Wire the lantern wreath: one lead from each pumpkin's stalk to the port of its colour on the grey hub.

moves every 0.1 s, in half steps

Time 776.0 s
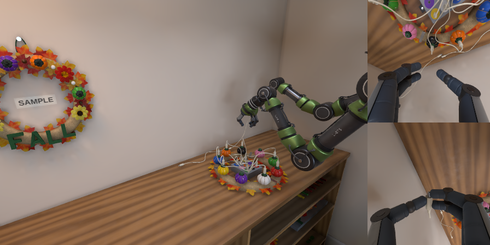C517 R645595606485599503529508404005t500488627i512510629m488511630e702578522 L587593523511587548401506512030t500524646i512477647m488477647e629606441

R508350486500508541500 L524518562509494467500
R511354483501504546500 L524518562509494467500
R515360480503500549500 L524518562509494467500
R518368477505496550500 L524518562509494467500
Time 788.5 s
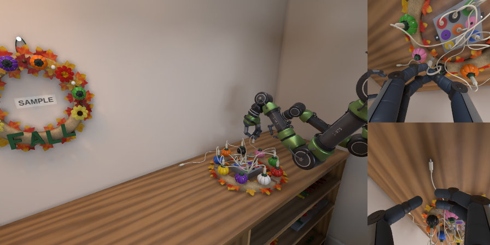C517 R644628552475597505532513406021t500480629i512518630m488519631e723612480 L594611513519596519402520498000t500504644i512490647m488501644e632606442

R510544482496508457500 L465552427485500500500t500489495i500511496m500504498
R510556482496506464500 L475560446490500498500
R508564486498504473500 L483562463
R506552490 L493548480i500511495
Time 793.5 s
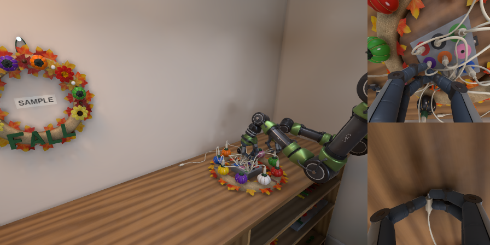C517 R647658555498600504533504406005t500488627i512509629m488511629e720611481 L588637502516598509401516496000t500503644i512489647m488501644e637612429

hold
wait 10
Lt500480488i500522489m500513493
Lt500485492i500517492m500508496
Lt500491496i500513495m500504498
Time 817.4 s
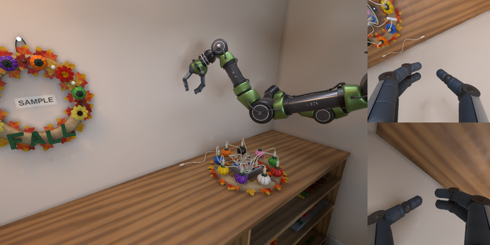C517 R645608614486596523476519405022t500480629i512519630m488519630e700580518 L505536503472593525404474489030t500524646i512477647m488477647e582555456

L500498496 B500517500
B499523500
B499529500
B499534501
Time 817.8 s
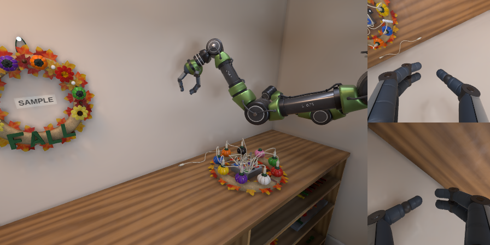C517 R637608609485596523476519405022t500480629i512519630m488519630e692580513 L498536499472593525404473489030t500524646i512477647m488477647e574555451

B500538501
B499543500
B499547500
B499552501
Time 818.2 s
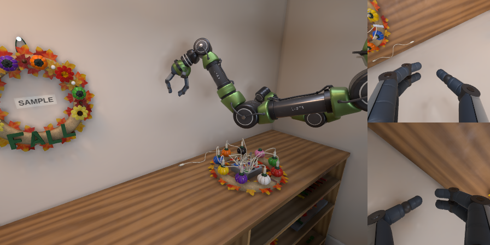C517 R624608601486596523476519405022t500480629i512519630m488519630e677580503 L485536490472593525404474489030t500524646i512477647m488477647e559555441

B499555501
B499559500
B499562501
B499564501
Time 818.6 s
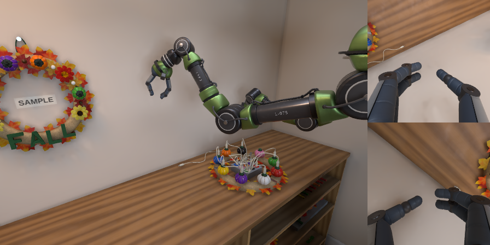C517 R600608586485596523476519405022t500480629i512519630m488519630e656580490 L461536474472593525404474489030t500524646i512477647m488477647e538555428

B498565501
B499567500
B499569501
B499569501
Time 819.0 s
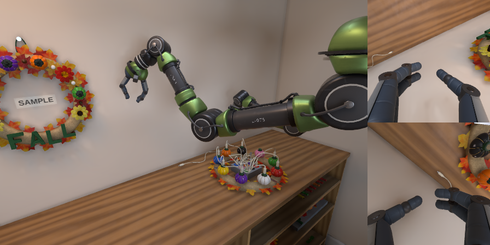C517 R575608570485596523476519405022t500480629i512519630m488519630e631580475 L437536458472593525404474489030t500524646i512477647m488477647e514555412

B498568501
B499568500
B499567500
B499565501
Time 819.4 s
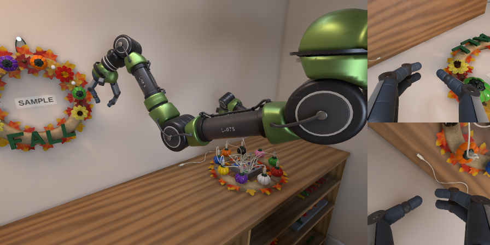C517 R550608554486596523476519405022t500480629i512519630m488519630e607580459 L412537442472593525404474489030t500524646i512477647m488477647e489555396

B498563501
B498561501
B499558501
R505498498 B499555501
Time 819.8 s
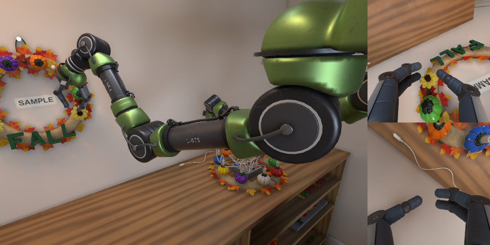C517 R530608541486596523477519405022t500480629i512519630m488519630e584580444 L392537429472593525404474488030t500524646i512477647m488477646e467555381

B499551500
B499546500
B500541500
B499537501
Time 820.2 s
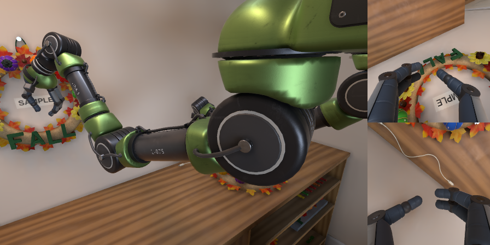C517 R511608528486596523477519405022t500480629i512519630m488519630e568580433 L372537416472593525404474488030t500524646i512477647m488477646e450555370

B499532500
B499527500
B500521500
B500515501
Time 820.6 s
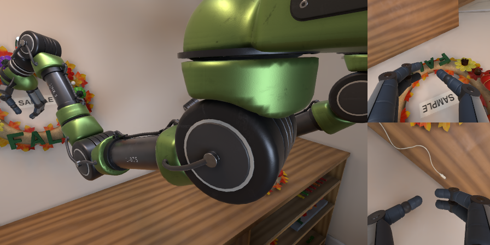C517 R501608522486596523477519405022t500480629i512519630m488519630e558580427 L362537409472593525404474488030t500524646i512477647m488477647e440555363

B500509500
B500504500
hold
hold
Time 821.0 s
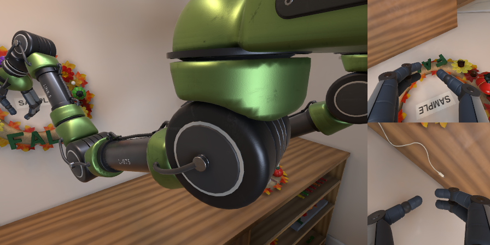C517 R499608521485596523477519405022t500480629i512519630m488519630e555580425 L361537408471593524404474488030t500524646i512477647m488477647e438555362

hold
hold
hold
hold
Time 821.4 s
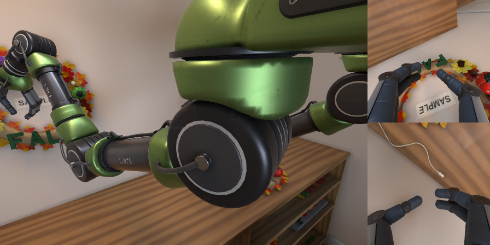C517 R499608520485596523477519405022t500480629i512519630m488519630e555580425 L361537408471593524404474488030t500524646i512477647m488477647e438555362

hold
hold
hold
R503506499e498502504 L503504499e501504503
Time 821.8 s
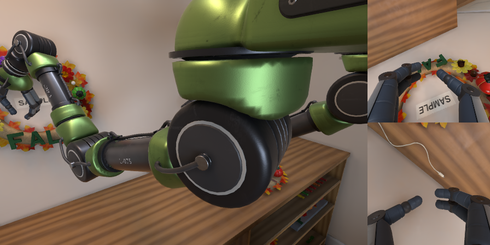C517 R499608520485596523477519405022t500480629i512519630m488519630e555580425 L361537408471593524404474488030t500524646i512477647m488477647e438555362

R503518499e498514504 L503516499e501516503
R503534499e498530504 L503534499e501534503
R503548499e498544504 L503550499e502548501
R503564499e499554502 L504564500e502562501
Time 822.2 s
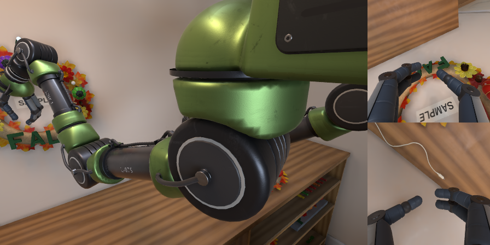C517 R499614520485596523477519405022t500480629i512519630m488519630e555584425 L360542408472593524404474488030t500524646i512477647m488477647e438559362

R503570499e499558502 L504568500e503566499
R503566497e499558502 L505564498e502564501
R503560497e499556502 L503558497e502558501
R503556499e498552504 L503554497e499556502
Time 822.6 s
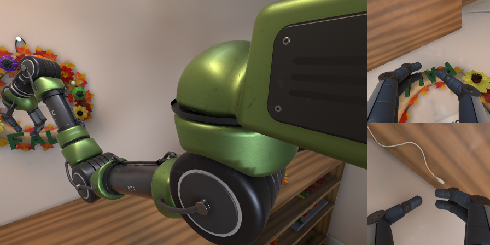C517 R499623520485596523477519405022t500480629i512519630m488519630e555594425 L361552408471593524404474488030t500524646i512477647m488477647e439570361

R503556499e498552504 L503554499e499554502
R503556499e498552504 L503554499e501554503
R503554499e498552504 L503554499e501554503
R503554499e498552504 L503554499e501554503
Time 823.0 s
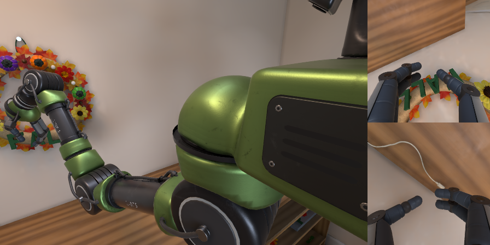C517 R499634520485596523477519405022t500480629i512519630m488519630e555603425 L361562408471593524404474488030t500524646i512477647m488477646e439578361

R503554499e498552504 L503554499e501554503
R503556499e498552504 L504554500e501556503
R503554499e498552504 L504552500e501554503
R503548499e498550504 L504546500e498548504
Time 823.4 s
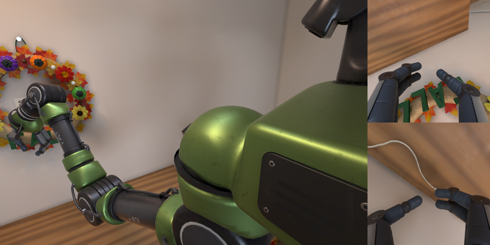C517 R499642520485596523477519405022t500480629i512519630m488519630e555612425 L361571408471593524404474488030t500524646i512477647m488477647e439587361

R503534499e496542505 L503534499e498536504
hold
hold
hold
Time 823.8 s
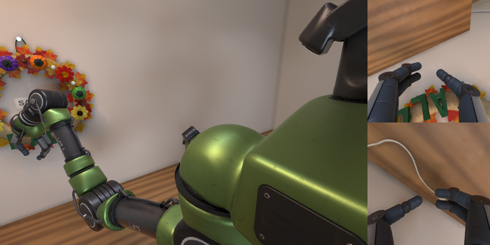C517 R498646520485596523477519405022t500480629i512519630m488519630e555618425 L360574408471593524404474488030t500524646i512477647m488477647e438592362

hold
hold
hold
R513492505492502494500t500499500i500501500m500501500
R525486513484504487500
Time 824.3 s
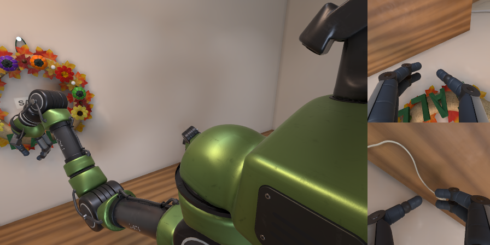C517 R499645521487597521477518404023t500480629i512519630m488519630e555617426 L360574408471593524404474488030t500524646i512477647m488477647e438592362

R535484519477504482500
R538488522475506481500
R537504520475504483500
R532520516478504484500
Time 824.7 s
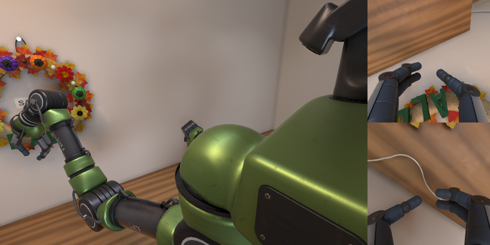C517 R504644524496599510476509403024t500479629i512520630m488520630e553607433 L361574408471593524404474488030t500524646i512477647m488477647e438592362

R524522510485502489500
R514514504492502494500
hold
hold
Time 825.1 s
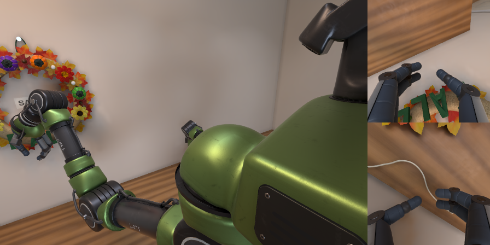C517 R507647525501600503475503403024t500479629i512520630m488520630e552601436 L361574408471593524404474488030t500524646i512477647m488477647e438592362

hold
hold
R504514500
R504530502t500503499i500498500m500498500
R506544502t500501500i500500501m500500501
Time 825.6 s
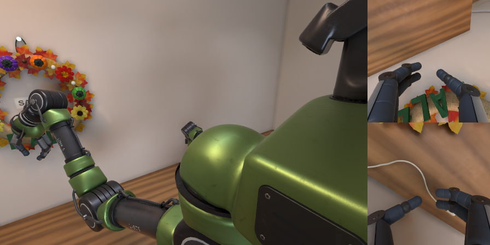C517 R507650525501600503475503403022t500480629i512519630m488519630e552601436 L361574408471593524404474488030t500524646i512477647m488477647e438592362

R505550504i500499500
R504546502
R504540500
hold
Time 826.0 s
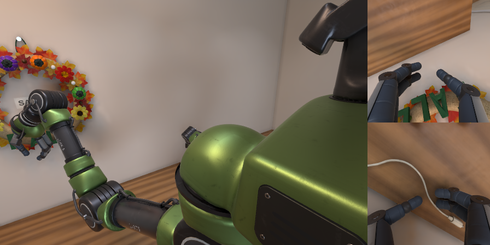C517 R507656526501600503475503403022t500480629i512519630m488519631e553600436 L361574408471593524404474488030t500524646i512477647m488477646e438592362

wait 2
R503506497
hold
Rm500499500
Rt500503501i500496500m500496500
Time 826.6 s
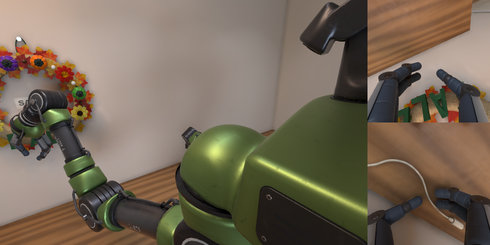C517 R507657526501600503475504403022t500480629i512519630m488519630e553600436 L361574408471593524404474488030t500524646i512477647m488477647e438592362

Rt500504500m500495500
Ri500495500m500495500
Rt500504500i500495500m500495500
Rt500504501m500495501
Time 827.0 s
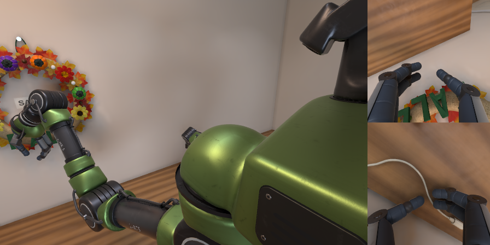C517 R507657526501600504475504403014t500484629i512514630m488514630e553600436 L361574408471593524404474488030t500524646i512477647m488477647e438592362

R504506495t500504501i500496501
Rt500504501i500496500m500495500
Rt500504501i500495500m500495500
Rt500504501i500495500m500495500
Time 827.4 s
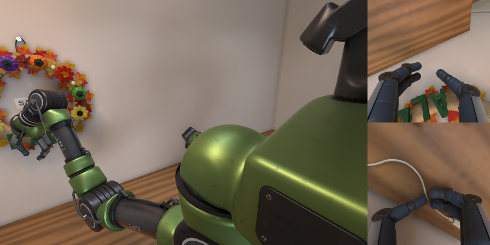C517 R507657526501600504475504403002t500489629i512509630m488508631e553600436 L361574408471593524404474488030t500524646i512477647m488477647e438592362

Rt500504501i500495500m500495500
Rt500504501i500495500m500495500
Rt500504501i500495500m500495500
Rt500504501i500495500m500495500
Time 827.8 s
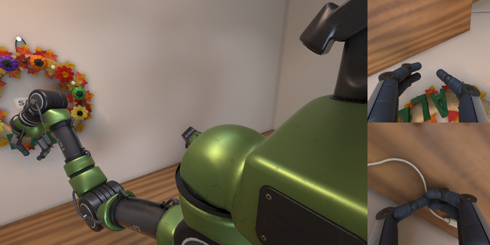C517 R507657526501600504475504403000t500493629i512504631m488504631e553600436 L361574408471593524404474488030t500524646i512477647m488477647e438592362

Rt500505500
Rt500505500
Rt500503498i500497498m500496498
Rt500507495i500493495m500493495
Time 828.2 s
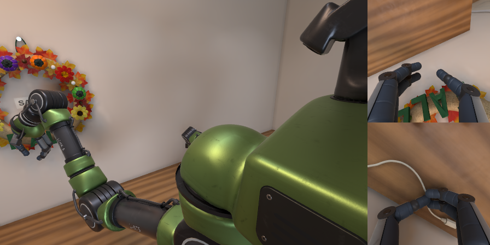C517 R507657527501600504475504403000t500494630i512503632m488503632e553600437 L361574408471593524404474488030t500524646i512477647m488477647e438592362

Rt500511492i500490493m500490493
Rm500490493
Rt500511493
hold
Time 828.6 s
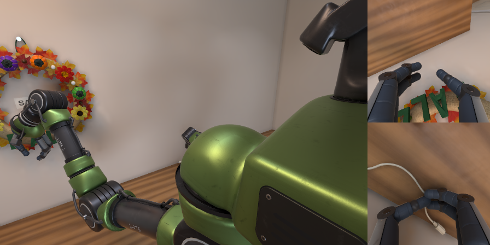C517 R507657526501600504475504403000t500495629i512501631m488502631e553600436 L361574408471593524404474488030t500524646i512477647m488477647e438592362

hold
hold
hold
hold
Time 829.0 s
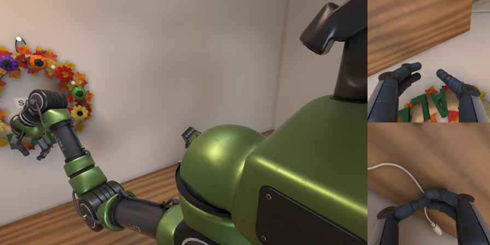C517 R507657526501600504475504403000t500495629i512501631m488502631e553600436 L361574408471593524404474488030t500524646i512477647m488477646e438592362

hold
R508492486
R514480476
R524472462501500498500
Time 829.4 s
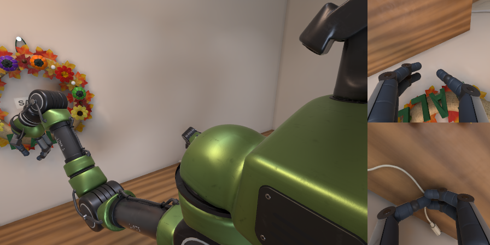C517 R507657525501600503475503403000t500495629i512501631m488502631e553603435 L360574408472593524404474488030t500524646i512477647m488477647e438592362

R534470449
R542478435
R547488429
R549496425
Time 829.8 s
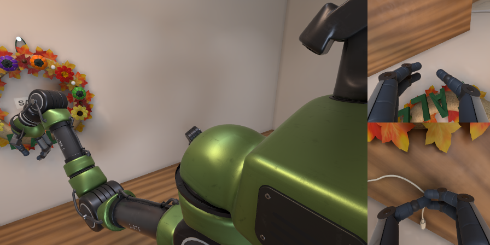C517 R513653517501600504475504403000t500495629i512501631m488502631e558616428 L361574408471593524404474488030t500524646i512477647m488477646e438592362

R549502425
R547506429
R541506437497500501500
R529504456
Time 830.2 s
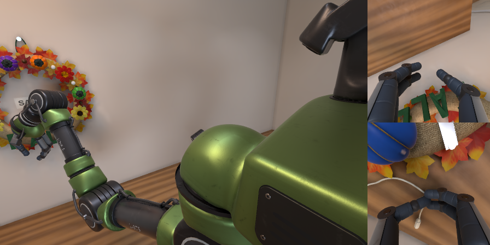C517 R520654506501600504475504403000t500495629i512501631m488502631e563628420 L361574408472593524404474488030t500524646i512477647m488477647e438592362

R519502475
hold
hold
hold
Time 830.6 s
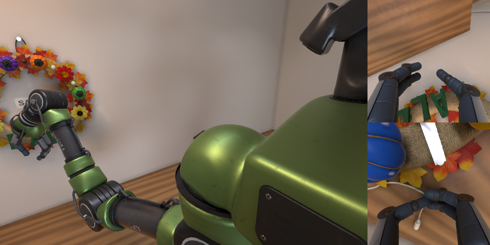C517 R522654503501600503475503403000t500495629i512501630m488502631e565630418 L361574408471593524404474488030t500524646i512477647m488477646e438592362

hold
Rt500508494i500494495m500493495
Rt500499498i500503498m500502498
Rt500489500i500514500m500513499
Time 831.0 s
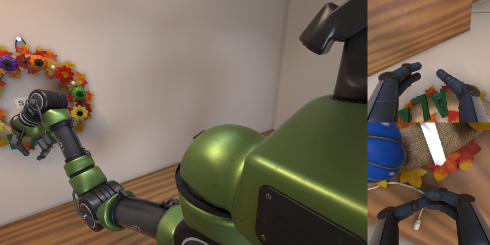C517 R522654503501600503475503403000t500494628i512503629m488503630e565630418 L361574408471593524404474488030t500524646i512477647m488477647e438592362

Rt500485501i500517500m500517500
Rt500487502i500514501m500514501
hold
hold
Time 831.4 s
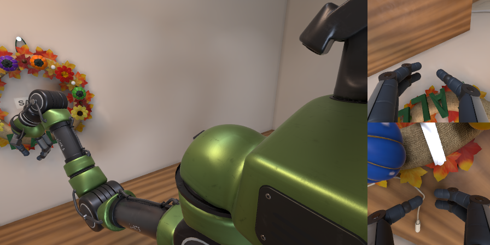C517 R522654503501600503475503403022t500480629i512518630m488519631e565630418 L361574408471593524404474488030t500524646i512477647m488477647e438592362

hold
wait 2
R497486503500502500500
R488460508500506500500
R472442521500512500500
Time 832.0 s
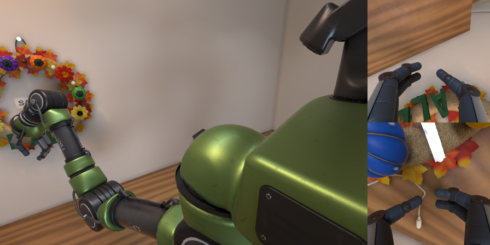C517 R521651503501600503473503404022t500480629i512519630m488519631e564629419 L361574408471593524404474488030t500524646i512477647m488477647e438592362

R454436537499520502500
R437446552499526502500
R425464560500530500500
R426488558500530500500
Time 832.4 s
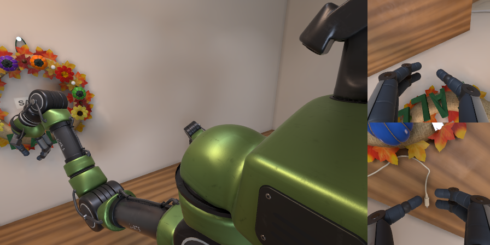C517 R511644511501600502460502408022t500480629i512519630m488519631e556616427 L361574408471593524404474488030t500524646i512477647m488477647e438592362

R434512549503526499500
R453524535503520499500
R474520520
hold
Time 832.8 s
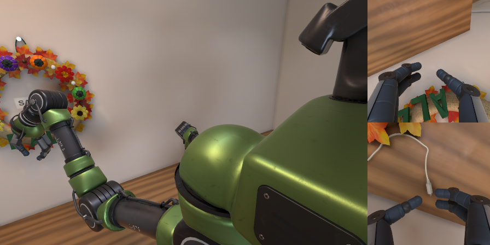C517 R503647517502600503451504413022t500480629i512519630m488519631e548600433 L360574408471593524404474488030t500524646i512477647m488477646e438592362

hold
hold
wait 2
R500510500501492503500
R496524500501484503500
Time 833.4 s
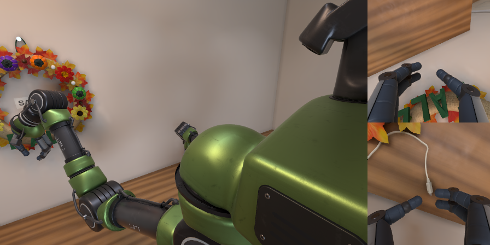C517 R503647517502600503451504413022t500480629i512519630m488519631e548600433 L360574408471593524404474488030t500524646i512477647m488477647e438592362

R496542500501484503500
R496554498
R499554497500494500500
R501544498
